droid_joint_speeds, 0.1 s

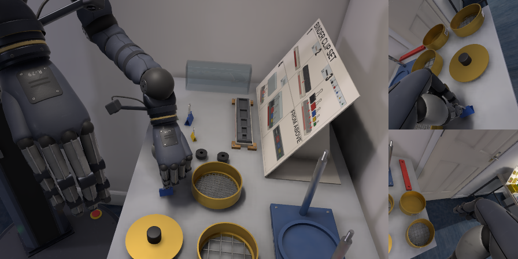R joints 77 13 -85 105 -139 95 -92, 507 43 1128, 0 0 -100, 100 0 0, 96, tips 15 -12 123, 21 106 124, 4 106 125, -13 107 122, -28 104 102. L joints -20 15 1 111 25 -54 -17, 383 249 852, 0 0 -100, -95 31 0, 0, tips 15 -40 125, 16 -55 126, 6 -43 74, -10 -40 66, -21 -39 60. Torso joints 870. Base. Camera 824 -30 1436, -60 49 -64, 61 79 3

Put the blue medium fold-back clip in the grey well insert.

[0.00, 0.00, 0.00, 0.01, 0.00, 0.01, 0.01, 0.00, 0.000, 0.000, 0.000, 0.000, 0.000, 0.000, 0.000, 0.000, 0.000, 0.000, 0.000, 0.000, 0.000, 0.000, 0.000, -0.15, -0.02, 0.33, 0.56, -0.14, -0.43, 0.42, 1.00, 0.009, -0.020, 0.001, 0.010, 0.013, 0.000, 0.000, 0.000, 0.000, 0.000, 0.000, -0.010, 0.000, 0.000, 0.000, 0.000, 0.000, 0.000, 0.00]
